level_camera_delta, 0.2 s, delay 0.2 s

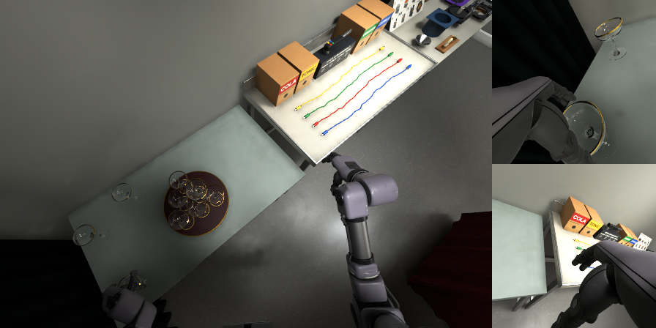R 306 672 221, 0 100 0, -5 0 100, 96, tips 15 -8 124, 26 102 125, 5 103 125, -11 40 66, -27 38 60. L -471 900 -178, 0 100 0, 100 0 7, 96, tips 15 12 123, 26 -104 125, 5 -106 125, -11 -40 66, -27 -38 59. Base. Head -3 69. Camera 1011, 0 93 36, 100 0 0

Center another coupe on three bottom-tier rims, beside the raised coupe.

R500500500500500500501t500500500i500500501m500500500r500500500l500499499 L500510500t500500500i500498500m500500500r500500500l500500500 B500500500 E500500
